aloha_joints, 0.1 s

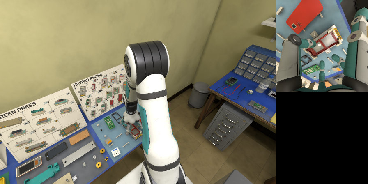R joints 20 26 128 0 25 -111, 440 -134 64, 0 0 -100, -2 100 0, 62, tips 0 -39 141, 110 -36 132, 23 31 140, -23 31 140, -110 -36 132. Torso joints 740. Base. Camera 9 136 850, 58 -43 -69, -60 -80 0
[0.341, 0.460, 2.237, -0.001, 0.437, -1.934, 0.39, 0.000, -0.039, 0.141, 0.110, -0.036, 0.132, 0.023, 0.031, 0.140, -0.023, 0.031, 0.140, -0.110, -0.036, 0.132, 0.740, 0.000, 0.000, 0.000]

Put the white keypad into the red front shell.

[0.341, 0.385, 2.246, -0.001, 0.504, -1.935, 0.39, 0.000, -0.039, 0.141, 0.113, -0.037, 0.130, 0.023, 0.031, 0.140, -0.023, 0.031, 0.141, -0.114, -0.037, 0.128, 0.740, 0.000, 0.000, 0.000]
